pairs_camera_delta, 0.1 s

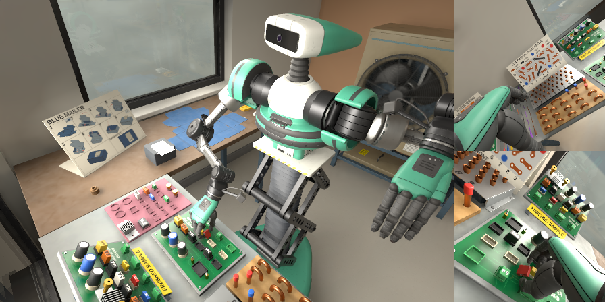R -74 288 904, 0 82 57, -69 41 -59, 18, tips 14 24 124, 15 70 126, 6 44 74, -10 40 66, -22 39 59. L 327 121 509, -1 82 58, 73 -39 56, 96, tips 15 12 123, 21 -106 124, 4 -106 125, -13 -107 122, -28 -104 102. Base. Camera 783, 0 -82 -57

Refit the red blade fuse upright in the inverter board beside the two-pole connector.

R: position x=+0 y=+4 z=+4 rotation rx=-0.2 ry=+0.2 rz=+0.1 grip=-1 thumb thumb_x=+0 thumb_y=+0 thumb_z=+0 index index_x=+0 index_y=+0 index_z=+0 middle middle_x=+0 middle_y=+0 middle_z=+0 ring ring_x=+0 ring_y=+0 ring_z=+0 little little_x=+0 little_y=+0 little_z=+0 | L: position x=+0 y=+0 z=+0 | base forward=+0 left=+0 turn_left=+0.0
